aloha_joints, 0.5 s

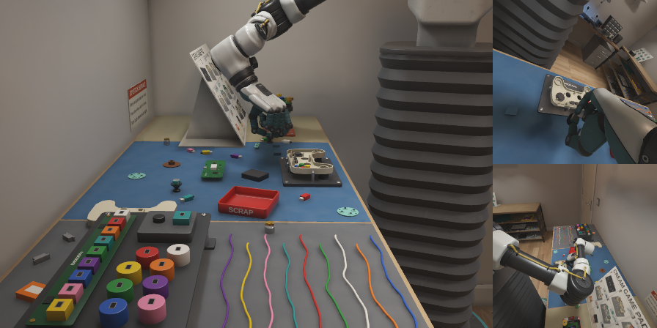R joints -12 62 105 96 -77 -79, 302 -379 76, -1 -1 -100, 6 100 -1, 10, tips 17 29 107, 18 63 108, 7 44 69, -10 41 61, -22 40 55. Torso joints 438. Base. Camera 1354 -30 372, -89 -35 -31, -36 93 0
[-0.213, 1.079, 1.835, 1.668, -1.338, -1.382, 0.10, 0.017, 0.029, 0.107, 0.018, 0.063, 0.108, 0.007, 0.044, 0.069, -0.010, 0.041, 0.061, -0.022, 0.040, 0.055, 0.438, 0.000, 0.000, 0.000]

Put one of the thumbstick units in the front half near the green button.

[-0.469, 1.066, 2.138, 1.199, -0.836, -0.489, 0.08, 0.017, 0.030, 0.106, 0.018, 0.060, 0.107, 0.007, 0.044, 0.069, -0.010, 0.041, 0.061, -0.021, 0.040, 0.055, 0.438, 0.000, 0.000, 0.000]
